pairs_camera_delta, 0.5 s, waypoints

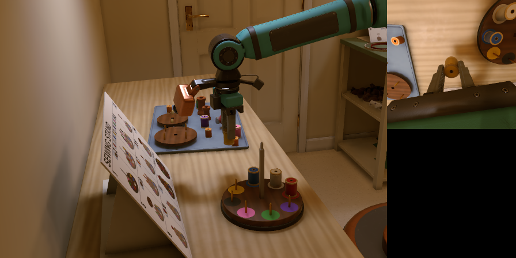R 97 9 1180, 6 92 39, 28 36 -89, 29. Camera 601, -6 -92 -39

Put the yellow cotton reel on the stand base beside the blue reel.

position x=+5 y=+64 z=-105 rotation rx=-0.6 ry=+1.2 rz=+0.3 grip=-7
